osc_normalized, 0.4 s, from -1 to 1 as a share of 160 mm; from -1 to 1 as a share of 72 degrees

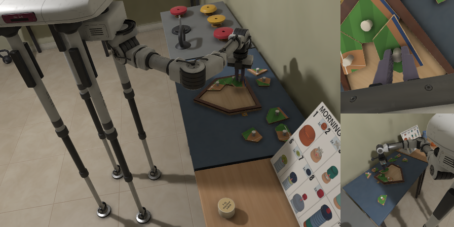R 723 140 78, -1 0 -100, 97 -23 -1, 15. Base. Camera 717 -1081 929, -22 73 -65, 97 18 -14

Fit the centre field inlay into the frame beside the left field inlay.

[0.077, -0.121, -0.119, -0.004, 0.000, 0.115, 1.00, 0.000, 0.000, 0.000]
